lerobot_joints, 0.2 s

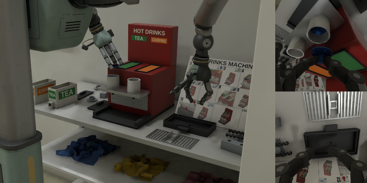R joints 98 48 -125 95 -60 5 43, 524 -319 148, -2 3 -100, -6 100 3, 25, tips 0 -22 145, 23 103 129, 0 21 146, -23 103 129. L joints 101 41 -112 128 -51 -20 36, 481 70 258, 33 -33 -88, 70 71 -1, 6, tips 0 12 144, 23 -78 145, 0 -11 146, -23 -78 145. Torso joints 843. Base. Camera -630 -861 576, 77 56 -30, 59 -81 2
{"right_j1.pos": 98.3, "right_j2.pos": 47.6, "right_j3.pos": -125.2, "right_j4.pos": 94.9, "right_j5.pos": -59.7, "right_j6.pos": 5.1, "right_j7.pos": 42.9, "right_grip.pos": 20, "right_thumb_x.pos": 0.0, "right_thumb_y.pos": -22.2, "right_thumb_z.pos": 144.8, "right_index_x.pos": 23.0, "right_index_y.pos": 102.5, "right_index_z.pos": 129.2, "right_middle_x.pos": 0.0, "right_middle_y.pos": 20.6, "right_middle_z.pos": 146.5, "right_ring_x.pos": -23.0, "right_ring_y.pos": 102.5, "right_ring_z.pos": 129.2, "left_j1.pos": 101.1, "left_j2.pos": 41.0, "left_j3.pos": -112.3, "left_j4.pos": 127.7, "left_j5.pos": -50.6, "left_j6.pos": -19.6, "left_j7.pos": 35.9, "left_grip.pos": 5, "left_thumb_x.pos": 0.0, "left_thumb_y.pos": 12.4, "left_thumb_z.pos": 144.2, "left_index_x.pos": 23.0, "left_index_y.pos": -78.4, "left_index_z.pos": 145.1, "left_middle_x.pos": 0.0, "left_middle_y.pos": -11.3, "left_middle_z.pos": 145.8, "left_ring_x.pos": -23.0, "left_ring_y.pos": -77.5, "left_ring_z.pos": 145.4, "t1.pos": 842.7, "forward.pos": 0.0, "left.pos": 0.0, "turn_left.pos": 0.0}

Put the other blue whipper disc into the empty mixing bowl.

{"right_j1.pos": 98.4, "right_j2.pos": 47.6, "right_j3.pos": -125.2, "right_j4.pos": 95.0, "right_j5.pos": -59.7, "right_j6.pos": 5.0, "right_j7.pos": 42.9, "right_grip.pos": 20, "right_thumb_x.pos": 0.0, "right_thumb_y.pos": -22.3, "right_thumb_z.pos": 144.9, "right_index_x.pos": 23.0, "right_index_y.pos": 102.6, "right_index_z.pos": 129.1, "right_middle_x.pos": 0.0, "right_middle_y.pos": 20.7, "right_middle_z.pos": 146.0, "right_ring_x.pos": -23.0, "right_ring_y.pos": 102.6, "right_ring_z.pos": 129.1, "left_j1.pos": 98.5, "left_j2.pos": 31.8, "left_j3.pos": -110.7, "left_j4.pos": 123.7, "left_j5.pos": -48.6, "left_j6.pos": -20.4, "left_j7.pos": 34.3, "left_grip.pos": 0, "left_thumb_x.pos": 0.0, "left_thumb_y.pos": -1.1, "left_thumb_z.pos": 138.4, "left_index_x.pos": 23.0, "left_index_y.pos": -78.3, "left_index_z.pos": 145.2, "left_middle_x.pos": 0.0, "left_middle_y.pos": 9.8, "left_middle_z.pos": 135.8, "left_ring_x.pos": -23.0, "left_ring_y.pos": -77.4, "left_ring_z.pos": 145.4, "t1.pos": 842.6, "forward.pos": 0.3, "left.pos": 0.1, "turn_left.pos": 0.0}
